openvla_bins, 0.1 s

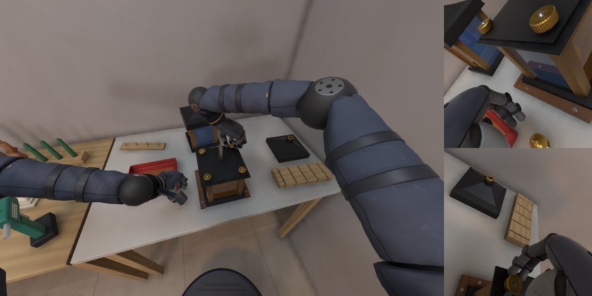R 40 -13 592, -1 71 71, 100 3 -2, 20, tips 15 29 124, 24 63 125, 6 65 125, -10 42 57, -22 41 52. L -161 166 559, -1 71 71, -26 68 -68, 40, tips 15 -19 124, 24 -74 125, 6 -74 125, -10 -40 66, -21 -39 60. Base. Head 0 45. Camera 590, 0 -71 -70

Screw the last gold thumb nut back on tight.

128 129 129 128 157 157 13 129 130 128 128 128 128 128 126 128 128 128 128 128 128 128 128 128 128 128 128 128 105 128 128 128 128 128 128 128 128 128 128 128 128 128 128 128 128 128 128 128 128
